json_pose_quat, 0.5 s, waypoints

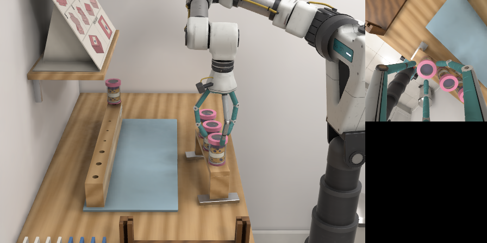R 381 -44 194, 1 -1 -100, 7 -100 1, 64, tips 0 -39 199, 33 19 199, -33 19 199. Base. Camera 685 1235 868, -14 -89 -43, -99 15 1
{"arm": {"position": [0.381, -0.044, 0.194], "rotation": [0.007, 0.999, 0.035, 0.004], "gripper": 0.064, "thumb": [0.000, -0.039, 0.199], "index": [0.033, 0.019, 0.199], "middle": [-0.033, 0.019, 0.199]}, "base": [0.000, 0.000, 0.000]}

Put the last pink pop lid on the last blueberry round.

{"arm": {"position": [0.380, -0.043, 0.211], "rotation": [0.006, 0.999, 0.035, 0.003], "thumb": [0.000, -0.038, 0.199], "index": [0.033, 0.020, 0.199]}}
